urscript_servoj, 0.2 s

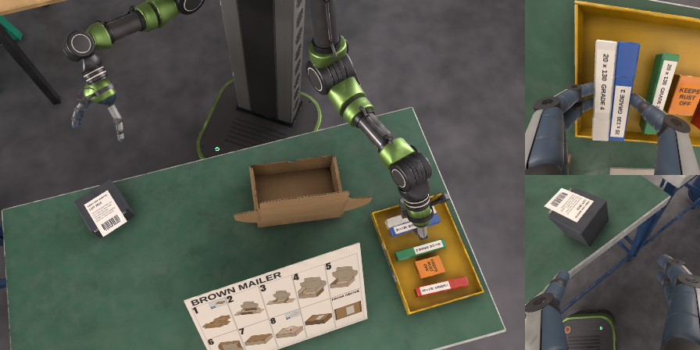R joints 29 -16 121 53 -92 54, 462 -279 935, 64 0 -77, 1 -100 1, 126, tips 0 -72 146, 12 71 147, -12 71 147. L joints 52 9 90 4 -58 162, 388 637 851, -8 11 -99, 79 61 0, 44, tips 0 30 145, 12 -31 146, -12 -31 146. Torso joints 684. Base. Camera 882 444 2210, -33 -17 -93, -36 93 -4
servoj([0.5042, -0.2872, 2.1143, 0.9280, -1.6058, 0.9389]) # right
rq_move(1) # right
set_thumb([0.000, -0.072, 0.146]) # right
set_index([0.012, 0.071, 0.147]) # right
set_middle([-0.012, 0.071, 0.147]) # right
servoj([0.9126, 0.1519, 1.5656, 0.0728, -1.0067, 2.8197]) # left
rq_move(166) # left
set_thumb([0.000, 0.030, 0.145]) # left
set_index([0.012, -0.031, 0.146]) # left
set_middle([-0.012, -0.031, 0.146]) # left
set_torso([0.684])
set_base([0.000, 0.000, 0.0000])

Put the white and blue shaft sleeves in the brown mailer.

servoj([0.5075, -0.2881, 2.1140, 0.9296, -1.6074, 0.9360]) # right
rq_move(0) # right
set_thumb([0.000, -0.073, 0.146]) # right
set_index([0.012, 0.070, 0.147]) # right
servoj([0.9323, 0.0743, 1.7751, 0.1577, -1.1101, 2.6920]) # left
rq_move(196) # left
set_thumb([0.000, 0.010, 0.139]) # left
set_index([0.012, -0.012, 0.141]) # left
set_middle([-0.012, -0.013, 0.142]) # left
